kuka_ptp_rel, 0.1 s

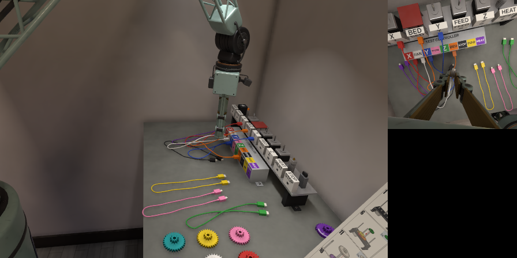R joints 15 39 102 -1 39 51, 772 -206 130, -2 -1 -100, -91 -41 2, 15. Torso joints 166. Base. Camera -18 -588 573, 75 48 -45, 56 -82 8

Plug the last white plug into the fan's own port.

PTP_REL {A1 -1.02, A2 1.28, A3 -2.89, A4 0.08, A5 1.53, A6 -1.32}
GRIP(0.0)
